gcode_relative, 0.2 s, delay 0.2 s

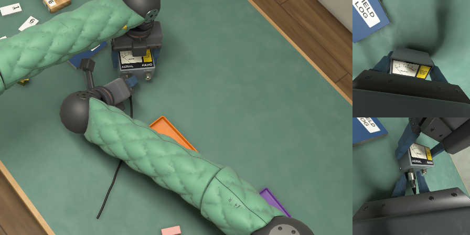R 922 -205 28, 76 -31 -58, 26 -66 70, 28. L 990 -206 28, -7 -3 -100, 38 -93 0, 85. Camera 286 -304 1184, 45 -3 -89, 21 -97 13

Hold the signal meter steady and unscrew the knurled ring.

T1 G91 G1 X0.7 Y-0.6 Z-0.4 A17.2 B6.8 C0.9 S28.0
T2 G91 G1 X0.0 Y0.1 Z0.1 A0.0 B0.0 C0.0 S74.9
